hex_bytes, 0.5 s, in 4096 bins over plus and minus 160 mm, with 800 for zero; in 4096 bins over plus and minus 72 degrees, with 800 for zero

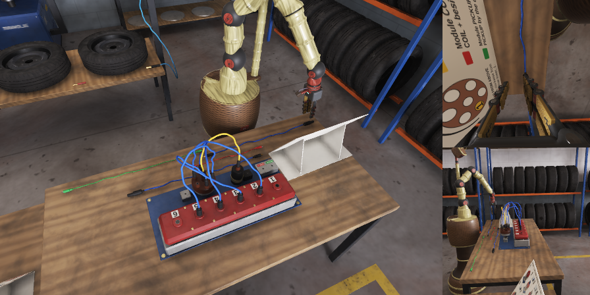R 500 920 1074, 17 98 6, -35 1 94, 35. Base. Camera 1059, 1 75 66, 100 -1 0

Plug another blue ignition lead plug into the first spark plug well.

6A9944C157EB70C7CEBB9800800800
